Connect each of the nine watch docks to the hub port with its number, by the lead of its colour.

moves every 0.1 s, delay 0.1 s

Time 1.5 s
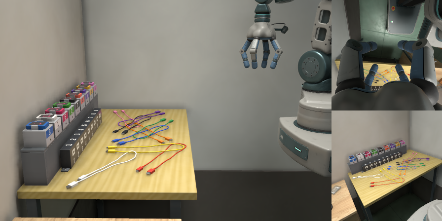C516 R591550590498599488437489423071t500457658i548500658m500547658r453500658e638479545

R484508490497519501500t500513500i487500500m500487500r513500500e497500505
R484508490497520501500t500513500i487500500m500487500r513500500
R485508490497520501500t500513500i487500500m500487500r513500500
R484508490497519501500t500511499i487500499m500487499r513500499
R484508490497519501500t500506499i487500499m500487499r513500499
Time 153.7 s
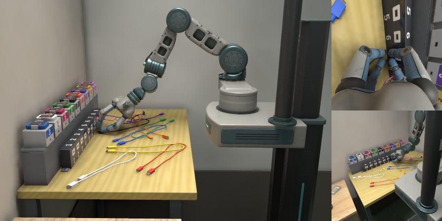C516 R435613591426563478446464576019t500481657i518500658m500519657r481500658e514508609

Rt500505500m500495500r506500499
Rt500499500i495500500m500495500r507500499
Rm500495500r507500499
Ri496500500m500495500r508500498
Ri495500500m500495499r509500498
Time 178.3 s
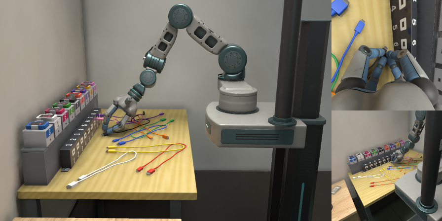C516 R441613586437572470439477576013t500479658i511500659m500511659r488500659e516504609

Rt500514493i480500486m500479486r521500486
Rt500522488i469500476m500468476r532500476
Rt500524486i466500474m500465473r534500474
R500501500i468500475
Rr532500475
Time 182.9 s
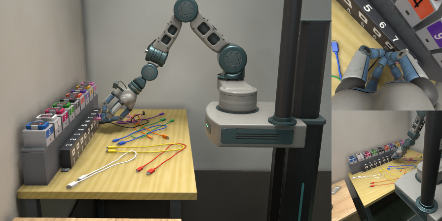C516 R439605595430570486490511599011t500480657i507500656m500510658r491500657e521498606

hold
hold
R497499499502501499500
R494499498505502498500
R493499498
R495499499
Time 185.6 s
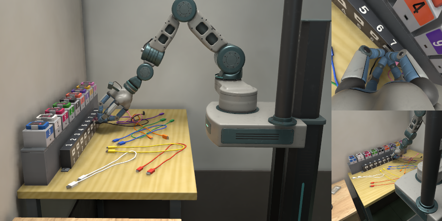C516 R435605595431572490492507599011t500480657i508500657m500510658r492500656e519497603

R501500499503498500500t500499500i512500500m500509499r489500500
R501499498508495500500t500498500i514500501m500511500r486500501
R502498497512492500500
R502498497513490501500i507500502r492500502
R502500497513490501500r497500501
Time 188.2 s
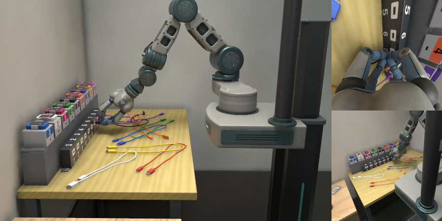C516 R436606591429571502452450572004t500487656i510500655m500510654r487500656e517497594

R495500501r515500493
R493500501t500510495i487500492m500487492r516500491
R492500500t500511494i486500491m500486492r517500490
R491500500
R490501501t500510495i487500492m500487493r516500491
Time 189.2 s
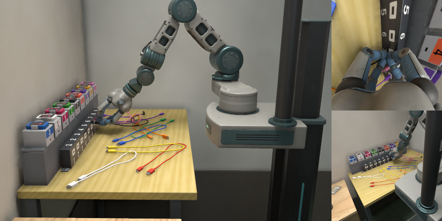C516 R435606591430571501451450572004t500487656i510500655m500510655r487500656e516498594

R497500500
R500500500i487500493m500488493
R500500500t500505497i493500496m500493496r510500495
R500500500t500497500i504500500m500504500r499500499
Rt500491501i511500502m500512502r492500501
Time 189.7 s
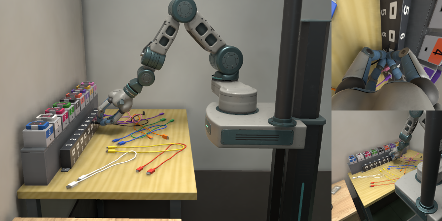C516 R435606591429571501452450572005t500486656i511500655m500511655r486500656e516498594

Rt500491501i512500502r491500501
Rt500492501i509500502m500509502r491500501
Rt500497501r496500501
hold
Rt500501500
hold
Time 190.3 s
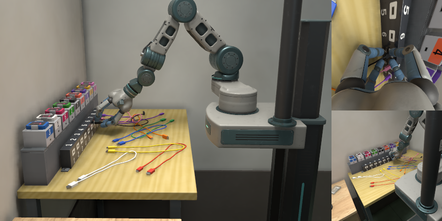C516 R435606591429571501452450572025t500477657i522500657m500522657r477500658e516498594

hold
R501499500
R501498500
R503497500
R506495500
R510492500
R514490499
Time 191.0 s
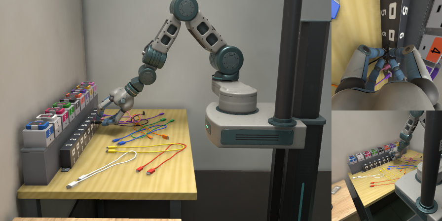C516 R437604591429571501452450572025t500478657i522500657m500522657r477500658e519496594

R515488499
R516487499
R514489499
R510492500
R505497500
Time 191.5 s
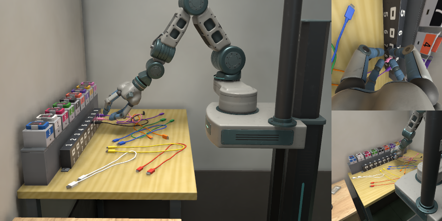C516 R445598591429570501452450572025t500478657i522500657m500522657r477500658e528490595

hold
R500500500
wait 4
R499500499
hold
hold
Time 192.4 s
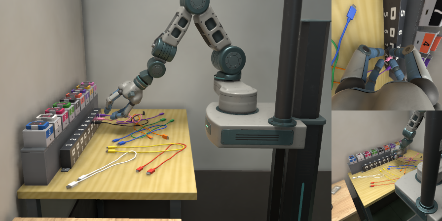C516 R445598591429571501452450572025t500478657i522500657m500522657r477500658e528490595

hold
R506497499499501499500t500501500r501500500
R513494496498502498500t500505498i494500497m500493497r508500497
R520490487495503496500t500503500i497500500m500497500r503500500
R523488477493504494500t500505498i491500497m500491497r509500496
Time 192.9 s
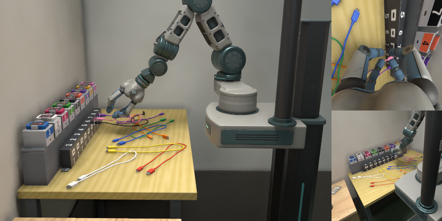C516 R450596589431573501452454575019t500481656i519500656m500519656r481500656e533488595

R521489465492506492500t500500501i500500502m500501502r499500501
R518491456491507491500t500504498i495500498m500495498r507500497
R514495452490507491500t500498501i503500502m500503502r497500502
R510499451489507491500t500496501i505500501m500505501r495500502
R507504453489507491500
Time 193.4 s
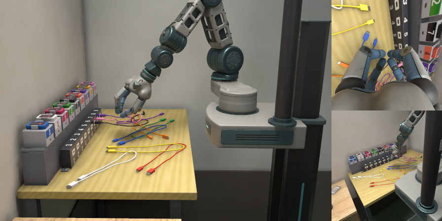C516 R460592567443582495456475586017t500481657i518500656m500517657r483500656e539484590

R504509458490506492500t500497501
R502513469491505494500e488508487
R501516479493504495500
R501514489496503497500
R500510495497501498500
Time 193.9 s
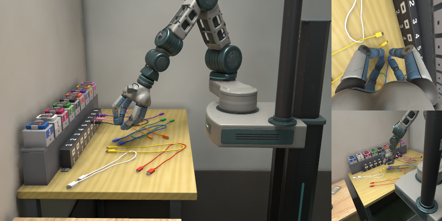C516 R461599552452587489463491592024t500478658i522500657m500522657r479500658e532487583

R500505499
R500501501
hold
hold
R496502500500500502500
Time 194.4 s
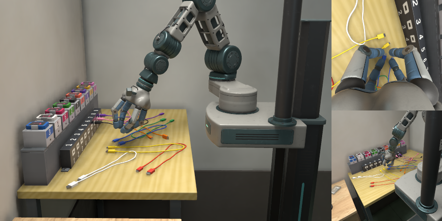C516 R461600551452587487463493593024t500478658i522500657m500522657r479500658e531488583

R492505500500500505500
R488511498500500509500
R486515498500500513500
R487517498499500513500
R490516499499500512500
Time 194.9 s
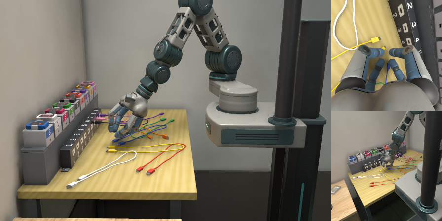C516 R455606550439578487464488593024t500478658i522500657m500522657r479500658e526493577

R493515500499500509500
R496514499499500506500
R498512500
R499509500500500502500
R499506500
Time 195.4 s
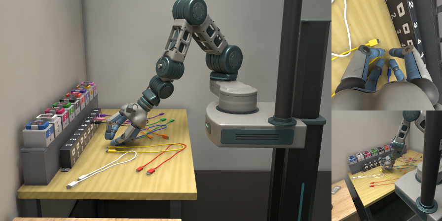C516 R452612550431571486466486593024t500478658i522500657m500522657r481500657e522500571

R500505500500500500500
Rr497500501
R500501500
Rr496500501
Rr495500502
Rt500505500i495500500m500495500r501500502
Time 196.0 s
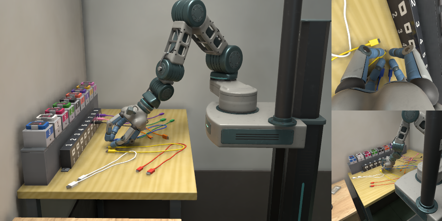C516 R452613550431571486466486593024t500478658i522500657m500522657r481500656e521501571

R500501500r502500501
R500503500t500505500r503500501
R500503499t500506500i495500500m500495500r504500500
R500503499t500503500i495500500m500495500r503500501
R499504499t500500499i495500500m500495500r504500501
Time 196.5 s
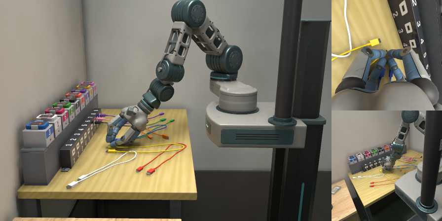C516 R453614550431571485466486593011t500484658i515500657m500515657r486500657e521501571

R499505500t500499499i495500500m500495500r505500500
Ri495500500m500495500r505500500
Ri495500500m500495500r506500500
R500503500i494500499m500494499r506500499
R499501499t500504498i493500496m500492496r508500496
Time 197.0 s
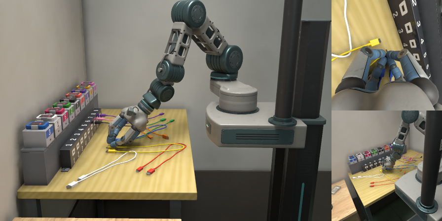C516 R453614550431571485466486593009t500483657i511500659m500512659r489500659e521502571

R499497500t500513494i480500487m500479487r520500487
R499492500t500521488i469500477m500468476r531500476
R498486500t500521487i470500477m500468476r531500477
R497484499t500516491i479500485m500476484r522500485
R495484499t500511494i486500491m500483490r515500491
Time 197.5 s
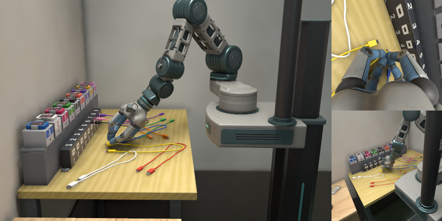C516 R452609550431571486466486593008t500483657i508500656m500510658r491500657e523498573

R495485500
R495488500
R496492500
hold
hold
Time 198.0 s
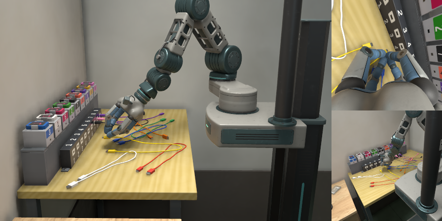C516 R450604550431571486466486593008t500483657i508500657m500510658r491500657e525495575

hold
R500493501
R500485503
R499477511498501500500
R498472520497502500500
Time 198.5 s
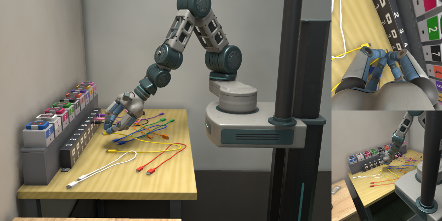C516 R450598551431571485466487593008t500483657i508500657m500510658r491500657e528491579

R497469531497502501500t500512494i483500490m500481488r517500489
R496470539497502501500t500511494i485500491m500483489r515500490
R495474544497502500500
R494479546497501500500t500514493i482500489m500479487r519500488
R493483548497501501500t500511494i485500491m500483490r515500491
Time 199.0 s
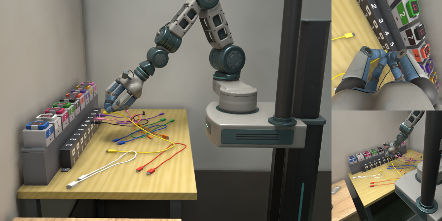C516 R447584572430570484469492595008t500483657i508500656m500511657r491500657e538484595

R492486550497502501500
R492490551496502500500
R491493550496502501500t500511495e503507523
R490496551497502501500t500512494i484500490m500481489r517500490
R490499550497502501500
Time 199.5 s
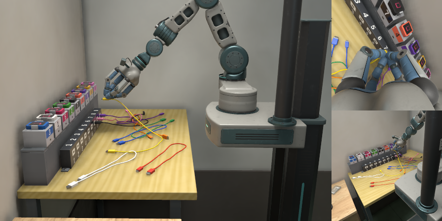C516 R442579598429568482473497596008t500483657i508500656m500511657r491500657e541486607

R487503550497502501500i485500491m500483490r515500491
R486507549497502501500
R486508542497502501500
R485509534
R485510524499501500500
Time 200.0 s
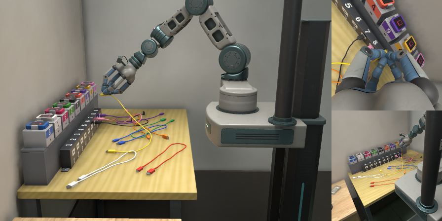C516 R434582621427566481476501597008t500483657i508500656m500511658r491500657e533493620

R486509516
R489507509
R492504504500500501500
R496502501
hold
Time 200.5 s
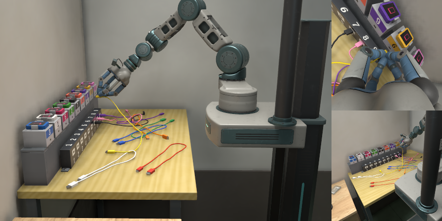C516 R429585626427566480476502597008t500483657i508500656m500511658r491500657e528497623

hold
hold
hold
R496500501495498500500
R493501502492496500500
R493502502494497499500i484500490m500481489r517500490
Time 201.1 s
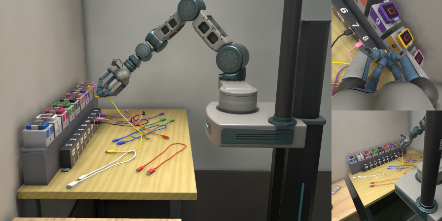C516 R428585626427565476474506596009t500483657i508500656m500511658r491500657e526499626

R495501500i485500491m500483490r515500491
R496499499
R497500501
R497500501
R496500501500500501500t500514494i482500489m500479488r519500489
